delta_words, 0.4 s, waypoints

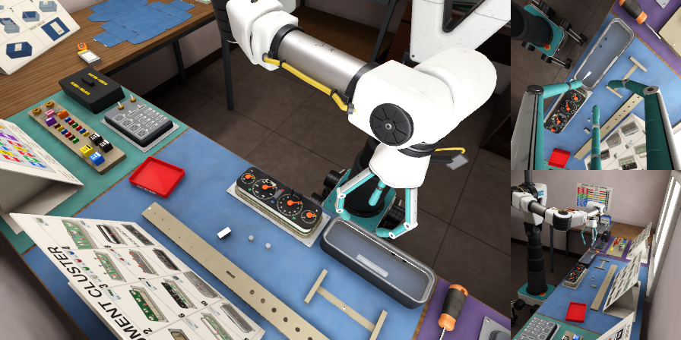R 217 494 276, 0 100 -1, -52 -1 -85, 61, tips 0 -38 200, 30 17 199, -32 19 199. Base. Camera 684, 0 79 62, 100 0 0

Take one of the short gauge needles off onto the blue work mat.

R left 69 down 11 away 64 ccw 5 close 36t500520500i484491500m516490500
